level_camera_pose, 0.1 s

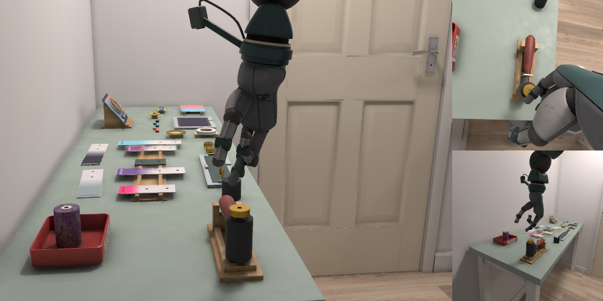R 5 184 614, -37 77 -52, 32 63 71, 28, tips 15 17 124, 15 76 125, 6 43 75. Base. Camera 1147, 0 26 97, 100 -1 0
R501546403463577448532563571028t500500500i500500500m500500500 B500500500

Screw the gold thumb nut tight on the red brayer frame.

R504547402477578442499560580024t501503499i501495499m500500499
